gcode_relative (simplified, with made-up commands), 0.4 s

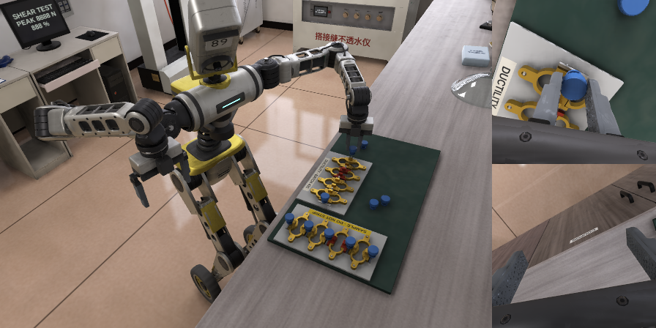R 292 -362 297, 0 0 -100, 0 100 0, 110. L 370 335 76, 0 0 -100, 85 53 0, 26. Base. Camera 934 -608 881, -61 48 -63, 66 74 -8

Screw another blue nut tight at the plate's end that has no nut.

T2 G91 G1 X2.1 Y-2.1 Z-2.1 A0.0 B0.0 C0.0 S0.2
